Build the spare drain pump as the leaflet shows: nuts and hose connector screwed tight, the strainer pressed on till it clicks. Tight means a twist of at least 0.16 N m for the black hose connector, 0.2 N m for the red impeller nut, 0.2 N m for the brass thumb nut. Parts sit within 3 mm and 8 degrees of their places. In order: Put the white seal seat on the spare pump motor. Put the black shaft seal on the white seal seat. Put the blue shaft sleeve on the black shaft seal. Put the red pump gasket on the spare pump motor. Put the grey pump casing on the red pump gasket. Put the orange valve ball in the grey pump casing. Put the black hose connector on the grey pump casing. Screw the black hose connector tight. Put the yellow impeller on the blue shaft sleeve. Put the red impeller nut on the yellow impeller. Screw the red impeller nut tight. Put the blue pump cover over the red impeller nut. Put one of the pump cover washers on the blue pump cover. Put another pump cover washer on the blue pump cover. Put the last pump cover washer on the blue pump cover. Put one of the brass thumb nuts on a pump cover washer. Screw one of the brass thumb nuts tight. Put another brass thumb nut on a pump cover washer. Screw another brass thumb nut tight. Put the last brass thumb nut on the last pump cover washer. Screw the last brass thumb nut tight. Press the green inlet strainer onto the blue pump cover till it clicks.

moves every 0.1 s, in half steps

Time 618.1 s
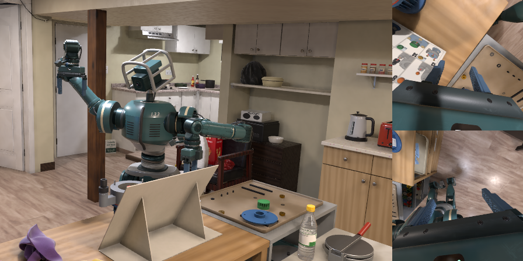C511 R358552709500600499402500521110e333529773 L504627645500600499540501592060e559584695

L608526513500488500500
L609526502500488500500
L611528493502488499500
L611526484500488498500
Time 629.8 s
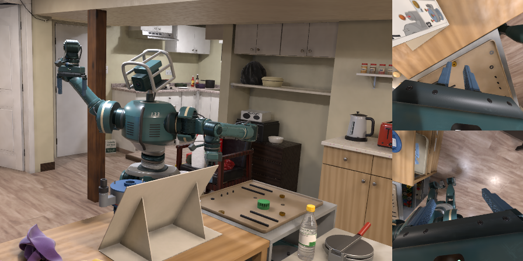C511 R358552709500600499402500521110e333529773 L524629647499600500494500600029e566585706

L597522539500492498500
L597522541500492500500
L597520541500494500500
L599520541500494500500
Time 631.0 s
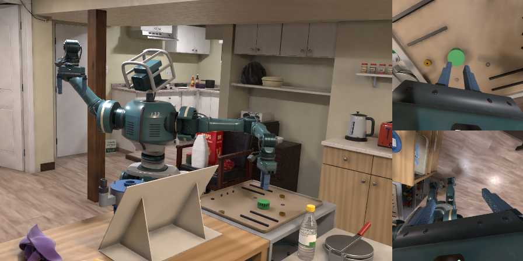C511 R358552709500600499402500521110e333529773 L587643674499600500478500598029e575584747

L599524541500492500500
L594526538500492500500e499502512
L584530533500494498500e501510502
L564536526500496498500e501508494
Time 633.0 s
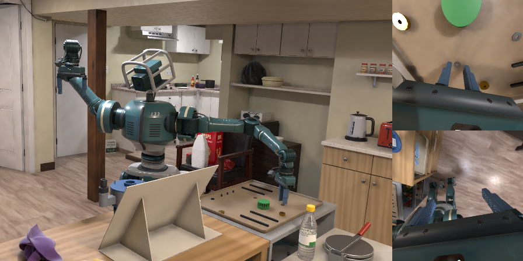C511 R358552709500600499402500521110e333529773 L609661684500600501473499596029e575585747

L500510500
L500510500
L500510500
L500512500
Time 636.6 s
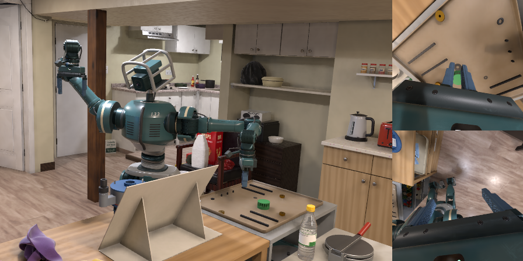C511 R358552709500600499402500521110e333529773 L558637664500600500501500600017e575584737

L398472462500516500500
L398472462501518502500
L398472462501518502500
L399472460500516500500
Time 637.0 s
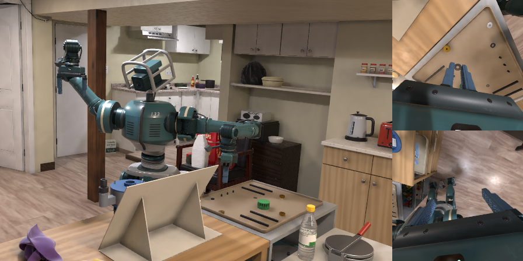C511 R358552709500600499402500521110e333529773 L536631656499600500514500599017e572585721

L401472461498516500500
Re500500500 L398470462500516500500e460492414
L400470463500516500500
L399470460500516502500
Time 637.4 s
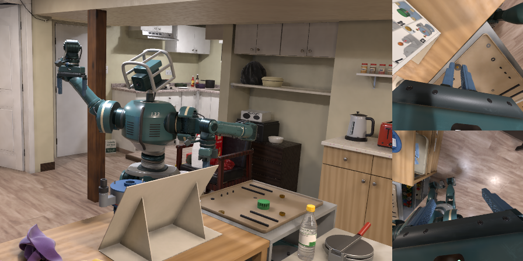C511 R358552709500600499402500521110e333529773 L514625647500600500525500597017e563584702

L398472462500516502500
L398472462500516500500
L398472462500516500500
L399470460498516500500
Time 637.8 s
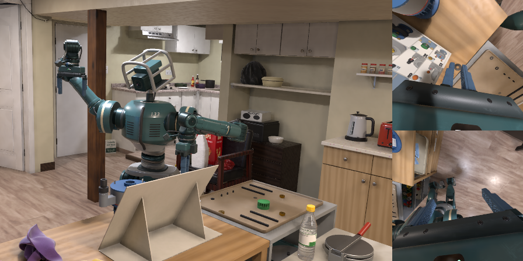C511 R358552709500600499402500521110e333529773 L492618639500600501537499593017e548582685

L399470460498518501500
L398472462500518502500
L400474463500518500500
L402478463498518500500
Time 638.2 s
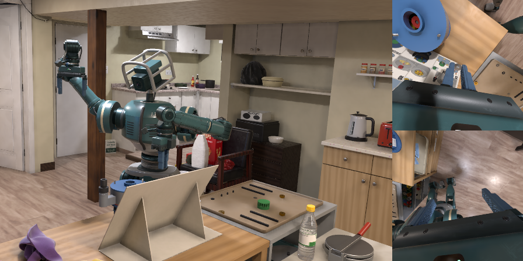C511 R358552709500600499402500521110e333529773 L470612630500600501549499587017e529578672

L412488466498518500500
L435502473
L457516481498504501500
L478530490
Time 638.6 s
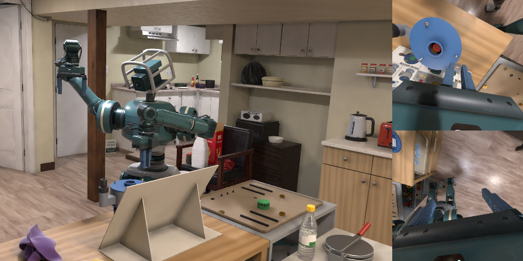C511 R358552709500600499402500521110e333529773 L455612625500600500556500583017e514576668

L492538498
L500534500
L502524500
L500518500
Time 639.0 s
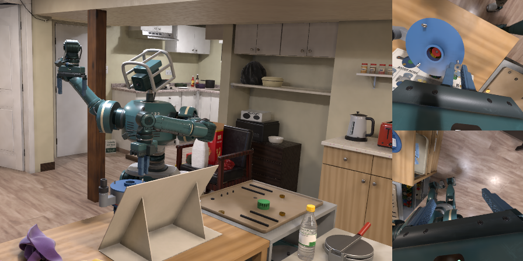C511 R358552709500600499402500521110e333529773 L455619624500600500556500583017e514580668

L500516500
L500510500
hold
hold
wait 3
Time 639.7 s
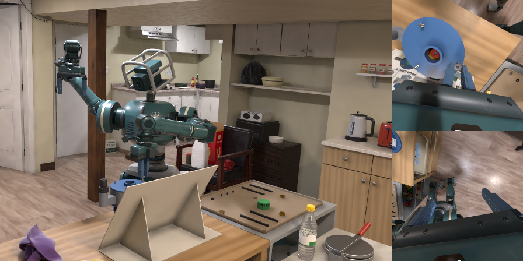C511 R358552709500600499402500521110e333529773 L454621624500600500556500583017e514581668

L502504500
L502508499
L500510498
L500510500
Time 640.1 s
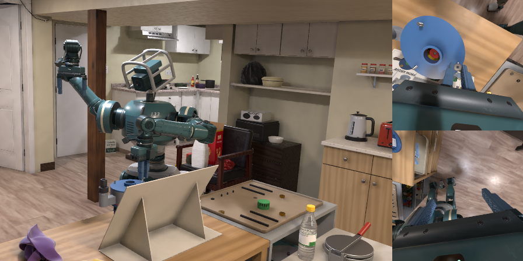C511 R358552709500600499402500521110e333529773 L455623624500600500556500583017e515581668

L500512500
L500512500
L500512500
L500512500e502498500
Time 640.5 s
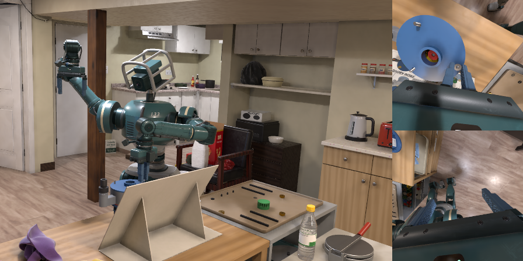C511 R358552709500600499402500521110e333529773 L455625624500600500556500583017e515582668

L500510500
L500506500
hold
L500502500
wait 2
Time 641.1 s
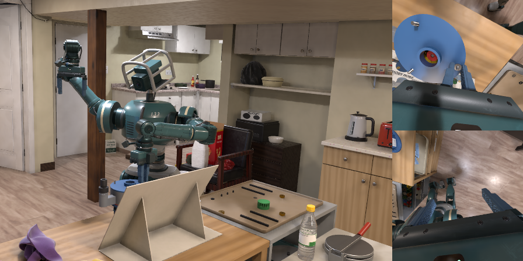C511 R358552709500600499402500521110e333529773 L455626624500600500556501583017e515582668

L500500500500500500515
L500500500500500500511
hold
hold
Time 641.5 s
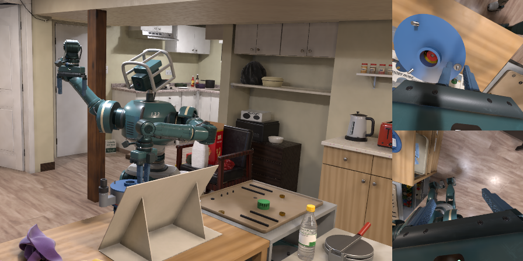C511 R358552709500600499402500521110e333529773 L455626624500600500556500583028e515582668

L500490500
L500470500
L507458506
L518460517
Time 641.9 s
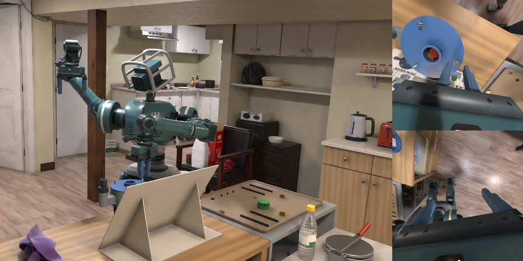C511 R358552709500600499402500521110e333529773 L456620625500600500556501583028e515580668

L539468534
L561478552
L569486561502500500500
L564494557
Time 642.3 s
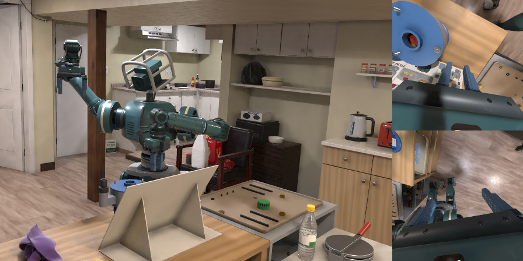C511 R358552709500600499402500521110e333529773 L468616636499600499556501583028e529579672

L549498545502500499500
L534500529
L518500517
hold
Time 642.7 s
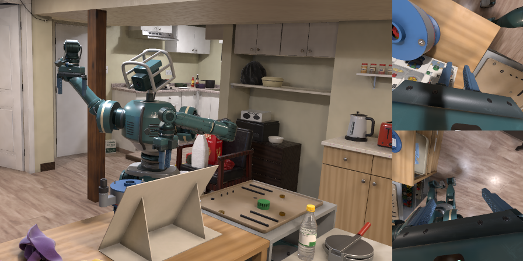C511 R358552709500600499402500521110e333529773 L474616642500600500556500583028e537580677

hold
hold
B502498500
B506491500
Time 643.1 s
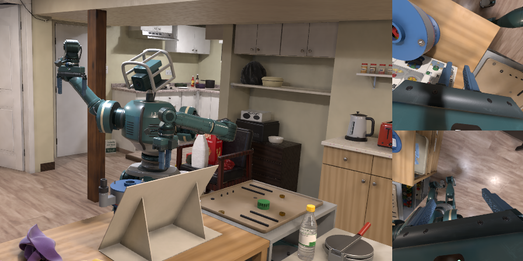C511 R358552709500600499402500521110e333529773 L474616641500600500556500583028e537580677

B513482501
B517476501
B519475501
B516478500
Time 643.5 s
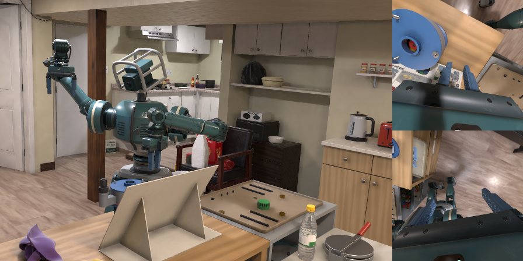C511 R346552703500600499402500521110e323529768 L462616636500600500556500583028e527580672

B510486500
B504495500
hold
hold
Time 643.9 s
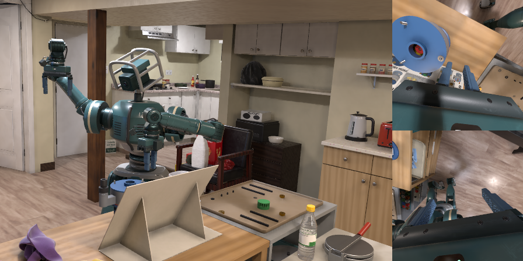C511 R344552702500600499402500521110e318529766 L460616635500600500556500583028e523580670

hold
hold
hold
hold
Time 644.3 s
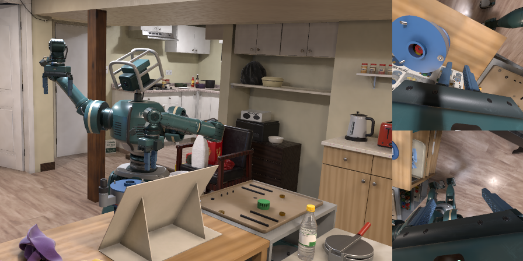C511 R344552702500600499402500521110e319529766 L460616635500600500556500583028e523580670

L511486507
L525474515e521480516
L551480527500492500500e547478534
L574498541500486500500e567494552
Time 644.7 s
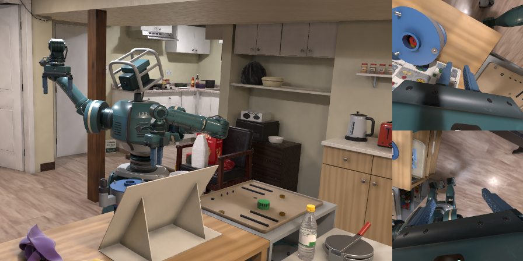C511 R344552702500600499402500521110e319529766 L468612639500600500553500585028e529577674

L587514549500482500500e577510565
L590524551500482500500
L590528551500484500500
L592528552502484500500
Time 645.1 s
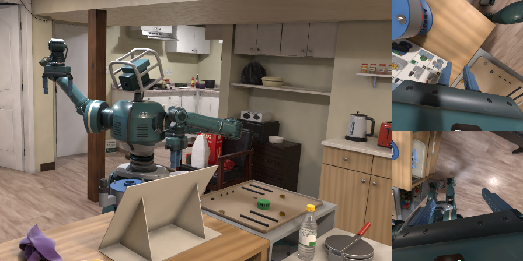C511 R344552702500600499402500521110e318529766 L487617650499600499541501591028e545580690

L592530552502484499500
L591530549500484498500
L591530549500484498500
L592530552500484500500
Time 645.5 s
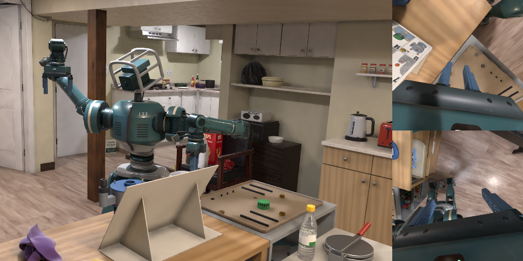C511 R344552702500600499402500521110e318529766 L507624661500600500530500595028e557584712

L592530552500484500500
L590530551502484500500
Re500500498 L591530549502484499500e507512605
L591530549500484498500
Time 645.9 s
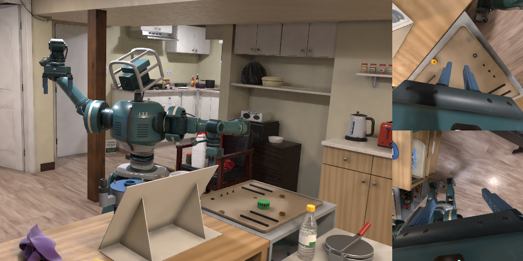C511 R344552702500600500402500521110e318529766 L527630673500600500518500598028e561585736

L591528549500484500500
L591528549500484500500
L593530550500484500500e483504584
L593530550500484498500e481506576
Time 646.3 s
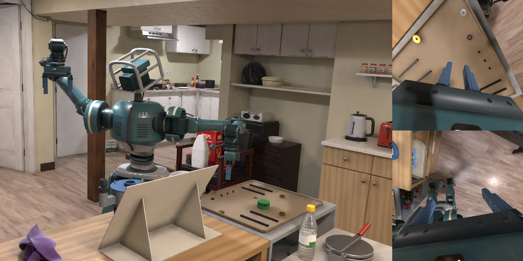C511 R344552702500600499402500521110e318529766 L547637684499600500506500600028e559586756

L593530550500484498500e480506563
L591530549500484498500e481504553
L591530549500482500500e482502547
Re502502499 L589532549500482500500e484502537
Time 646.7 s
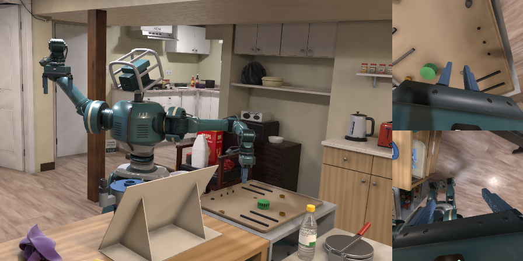C511 R344552702500600499402500521110e319529766 L566643695499600500494500600028e555587768

L583536546500484498500e487506526
L573540539499486498500e492504515
L551544527e496506507
L529544516e497510503
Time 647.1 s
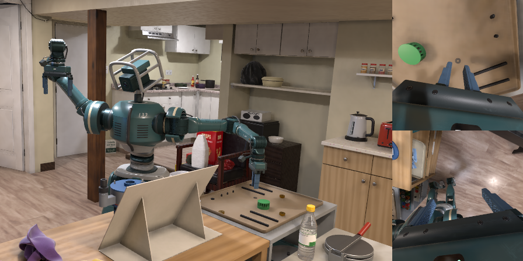C511 R344552702500600499402500521110e319529766 L580652702500600500486500599028e553589772

L511538505e501510496
L502534500e500508498
L500526500
L500516500
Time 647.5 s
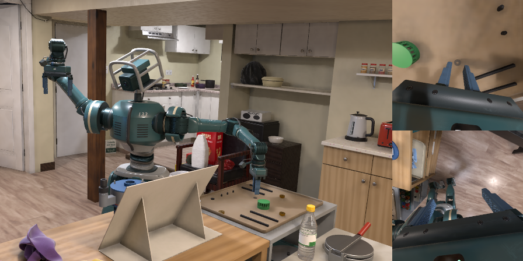C511 R344552702500600499402500521110e318529766 L581659703500600500486500599028e553591771

L500510500
hold
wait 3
L498500500
L499504498
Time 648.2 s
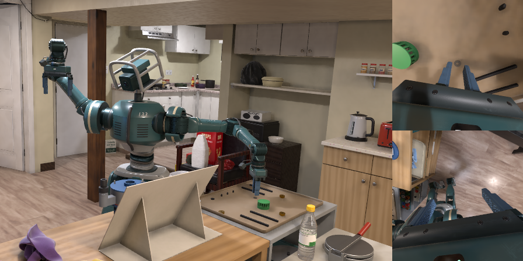C511 R344552702500600499402500521110e318529766 L580660703500600500486500599028e553591771

L499508498
L500510498
L500510500
L500510500
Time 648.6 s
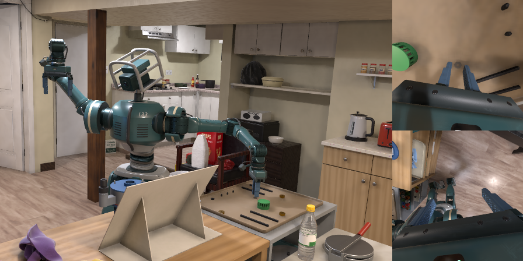C511 R344552702500600499402500521110e318529766 L580662702500600500486500599028e553591771

L500510500
L500512500
L500512500
L500510500
